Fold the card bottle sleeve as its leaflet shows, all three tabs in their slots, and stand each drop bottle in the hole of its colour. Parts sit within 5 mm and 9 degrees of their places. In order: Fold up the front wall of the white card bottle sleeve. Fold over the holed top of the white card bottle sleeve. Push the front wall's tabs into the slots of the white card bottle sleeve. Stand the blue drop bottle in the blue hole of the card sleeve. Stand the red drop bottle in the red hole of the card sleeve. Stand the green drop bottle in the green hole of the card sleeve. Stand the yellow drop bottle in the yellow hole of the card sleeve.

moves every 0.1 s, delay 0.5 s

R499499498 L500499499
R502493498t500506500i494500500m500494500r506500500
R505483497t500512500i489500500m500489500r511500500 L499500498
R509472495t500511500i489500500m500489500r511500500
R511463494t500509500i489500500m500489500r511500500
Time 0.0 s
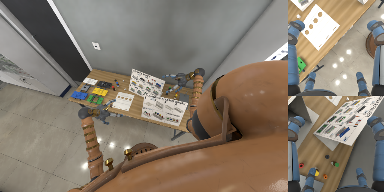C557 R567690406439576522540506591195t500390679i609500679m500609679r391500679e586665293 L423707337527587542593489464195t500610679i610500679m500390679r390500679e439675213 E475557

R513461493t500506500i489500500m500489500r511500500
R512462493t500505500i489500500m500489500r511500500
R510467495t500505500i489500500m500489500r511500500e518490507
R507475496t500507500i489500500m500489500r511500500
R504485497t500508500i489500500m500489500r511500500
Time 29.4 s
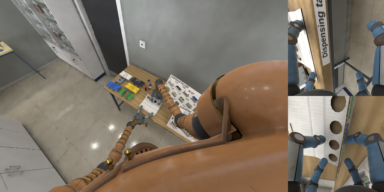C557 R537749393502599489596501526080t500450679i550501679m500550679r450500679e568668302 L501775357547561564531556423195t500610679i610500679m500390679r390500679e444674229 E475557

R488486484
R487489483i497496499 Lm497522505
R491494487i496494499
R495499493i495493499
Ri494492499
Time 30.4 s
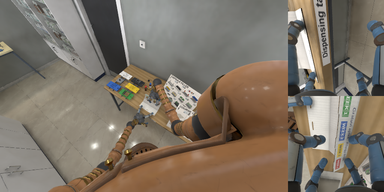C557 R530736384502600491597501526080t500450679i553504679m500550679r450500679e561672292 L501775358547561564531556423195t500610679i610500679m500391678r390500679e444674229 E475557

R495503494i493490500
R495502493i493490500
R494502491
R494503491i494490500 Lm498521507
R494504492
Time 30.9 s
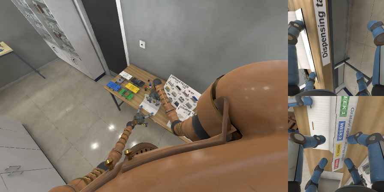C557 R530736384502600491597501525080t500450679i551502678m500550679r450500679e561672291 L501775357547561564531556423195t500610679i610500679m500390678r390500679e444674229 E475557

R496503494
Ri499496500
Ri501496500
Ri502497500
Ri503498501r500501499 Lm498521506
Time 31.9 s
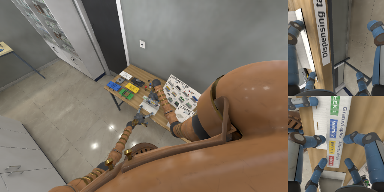C557 R528736381501599490597501526080t500450679i545494678m500550679r450499679e559673289 L501775357547561564532556423195t500610679i610500679m500390679r390500679e444674229 E475557

R494499493499498499500
R493499491499497499500i502501501 L499509496i476503507
R492499489499497498500e499501498 L499508496
R492499487498497498500i501498501 L499506496
R492500487498497498500 L499505496i477502506m498520505
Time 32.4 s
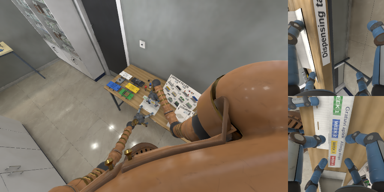C557 R527735380502599490597501526080t500450679i549498679m500550679r450500678e559673289 L501775358547561564531556423195t500610679i610500679m500391679r390500679e444674229 E475557

R491501487499497498500i499497500 L499504496
R491501487499496498500 L499504496m499517505
R491502487498496498500i498497499 L499504496i481501505
R492503489498497498500 L499504496i482500504m500514504
R495502492i498497499 Li484500504m500512504
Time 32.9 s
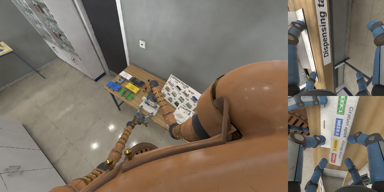C557 R524734375505599488595499530080t500450679i552501680m500550679r450500678e557673286 L501774357547562563531556423195t500610679i608501680m499392679r390500679e444675228 E475557

R498501496 Li486500503m500510503
Li488501503m500509503
Ri498498500 Li489501503m500508503
Li490501503m500508502
R497502494 L499504497i491501503m500507502
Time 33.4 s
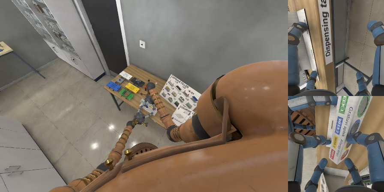C557 R520735369509599487593496536080t500450679i551500679m500550679r450500678e553674282 L501773357546563563531555422194t500610679i604501681m499396681r390500679e444675227 E475557

R493505489i499499500 Li492502502m500506501
R491507487 Li493502502m500505501
R491507487i499500500 L500503497i493502502m499505501
R494506491 L500502497i494502502m499504501
R498503495 L500501497i495502501m499503501
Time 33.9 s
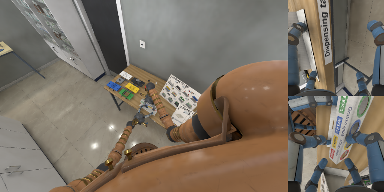C557 R520735368509599487593496536080t500450679i550499679m500550679r450500678e553674282 L501773357546563563531555422195t500610679i604499681m500395681r390500679e444675227 E475557

R500501498i500501501 L500499498i496502501m499502501
L499495498i497502501m499501501
Ri501501501 L498494496i499502501
R500501498 L496494493i502501500m500497499
R499502497i502501500 L492495488i506499498m500496498
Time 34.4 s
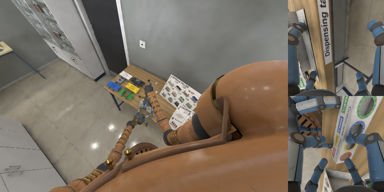C557 R516739363509599487593496536080t500450679i549499678m500550679r450500678e547675276 L501773357546563562530555422195t500610679i605499681m500394680r390500679e444675227 E475557

R498502496 L489497483i506499498m501495498
R498503495 L498500481503499498500
R497505494i502500501 L511503481507498495500
R497506494i502500501 L512505486506498496500i501499499
R497507494 L505504495503499498500
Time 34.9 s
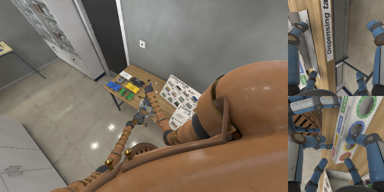C557 R516739363509599487593497536080t500450679i548499679m500550679r450500678e546675275 L499771354546564562530554421195t500610679i604502681m499394680r390500679e444675224 E475557

R497506495 L502502501
R498504497i502501500
R500502499 L501500501
R501501500 L502500501
R502501501i504500501 L503499503
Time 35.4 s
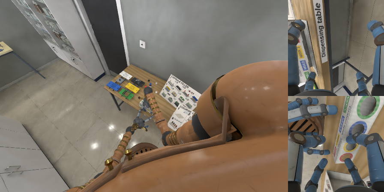C557 R515741361509599487593497536080t500450679i549500679m500550679r450500678e544675273 L501772347547558567534558426195t500610679i609500679m500390679r390500679e442675216 E475557

R502502501 L504499504
hold
hold
L500499500
Ri504501502
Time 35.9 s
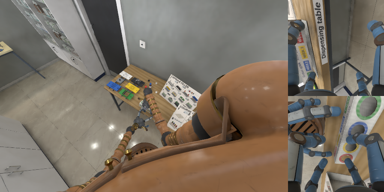C557 R514743361509599487593496536080t500450679i549500678m500550679r450500678e543675272 L502773348547557567534558426195t500610679i610500679m500390679r390500679e443675217 E475557

hold
R500500499
R501500500 L501500500
R502500501 L502500502
R502501501 L502499503
R502501501 L502499502
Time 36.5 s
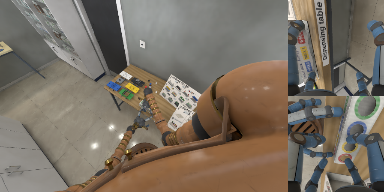C557 R514744361509599487593496536080t500450679i550500679m500550679r450500678e544675272 L503773349547557567534558426195t500610679i610500679m500390679r390500679e443675219 E475557

R501501501 L503499502
Ri502501500 L503499502
R501500499 L502500502
hold
Ri501500500
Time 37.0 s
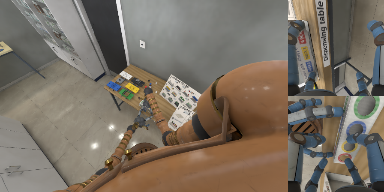C557 R515744362509599486593497536080t500450679i551500680m500550679r450500678e544675273 L504773350547557567534558426195t500610679i610500679m500390679r390500679e443675220 E475557

hold
Ri500499500
Lm499500500
Ri499499499
hold
R500500499
Ri499499500
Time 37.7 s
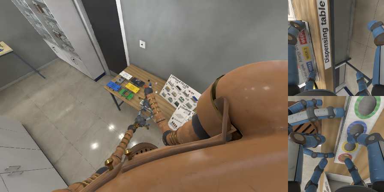C557 R516744362509599486593496536080t500450679i552501679m500550679r450500678e545675274 L505773352547557567534558426195t500610679i610500679m500390679r390500679e444675222 E475557

R500500498 Lm501500500
hold
hold
R501498500i499500501 L498499498
R502495501 L497500497
R503493503i499500501 L497501497
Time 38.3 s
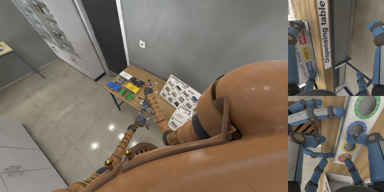C557 R516744362509599486593496536080t500450679i550500678m500550679r450500678e545675274 L505773352547557567534558426195t500610679i610500679m499390679r390500679e444675222 E475557

R504492504 L498502497
R504493504 L500502498
R503494503i500501500
R502496501i501501500
hold
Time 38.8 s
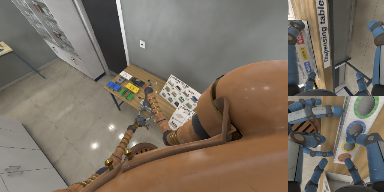C557 R516743363509599487593496536080t500450679i549499679m500550679r450500678e546675274 L504773351547557567534558426195t500610679i610500679m500390679r390500679e444675221 E475557

hold
Ri502501500 L501500501
L502500503
R500500499 L502501503
L502503501
